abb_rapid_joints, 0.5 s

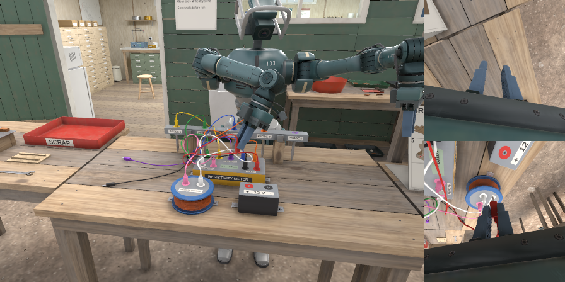R joints 106 -4 -110 53 -92 93 -70, 598 -43 201, 27 -40 -87, 83 56 0, 12. L joints 111 40 -103 50 -87 97 63, 599 412 272, 9 14 -99, 82 -57 -1, 26. Torso joints 418. Base. Camera 1355 -17 539, -91 -13 -40, -15 99 0
T_ROB_R: MoveAbsJ [105.8,-4.3,-110.1,53.5,-92.1,93.2,-69.7], vmax, fine, tool0;
T_ROB_R: g_MoveTo 11.8;
T_ROB_L: MoveAbsJ [110.7,39.6,-103.0,49.5,-86.9,96.7,63.5], vmax, fine, tool0;
T_ROB_L: g_MoveTo 25.8;
Set_torso [418.1];
Set_base [0.0,0.0,0.0];

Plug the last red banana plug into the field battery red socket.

T_ROB_R: MoveAbsJ [97.6,-12.7,-115.2,46.3,-99.4,84.0,-74.4], vmax, fine, tool0;
T_ROB_R: g_MoveTo 0.0;
Set_base [0.0,-0.2,0.0];
